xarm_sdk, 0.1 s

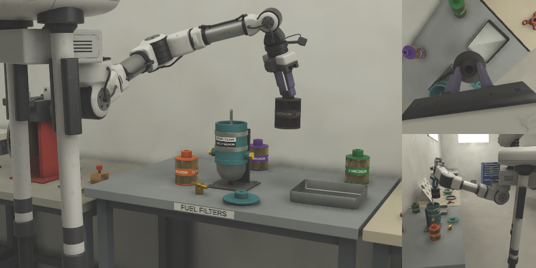R 837 -150 323, 31 -5 -95, -18 -98 0, 35. Base. Camera -427 -1352 466, 60 78 -16, 79 -61 0
arm.set_servo_cartesian([837.3, -149.6, 323.1, -179.7, -18.3, -10.2])
arm.set_gripper_position(273)
base.move(0.0, 0.0, 0.0)

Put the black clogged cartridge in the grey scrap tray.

arm.set_servo_cartesian([857.2, -193.8, 292.0, -179.9, -18.7, -14.6])
arm.set_gripper_position(235)
base.move(0.1, 0.0, 0.0)
